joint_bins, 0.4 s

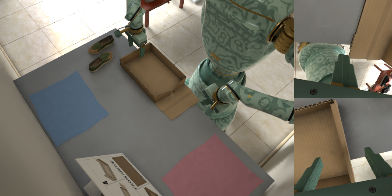R joints 106 53 -97 113 -123 101 -151, 486 -238 70, -1 0 -100, 0 -100 0, 80. L joints 98 62 -103 130 104 -64 84, 404 166 27, 1 -42 -91, 2 -91 42, 0. Torso joints 211. Base. Camera 941 429 926, -33 -41 -85, -80 60 2

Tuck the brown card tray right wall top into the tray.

127 101 132 122 128 131 148 185 121 124 126 124 119 133 128 0 128 128 128 128
